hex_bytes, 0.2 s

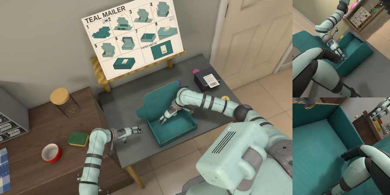R 1 1091 547, -7 99 11, -89 -1 -45, 81, tips 13 -11 103, 18 88 105, 3 90 105. L -193 1003 412, 23 97 12, -85 26 -46, 81, tips 13 11 103, 18 -89 104, 3 -90 105. Base. Camera 1876, -10 84 54, 99 12 0

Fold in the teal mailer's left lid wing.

95A7D87DB8018F28520008008008008008008008008008006B27E67DC8A68027F6000800800800800800800800800800800800800
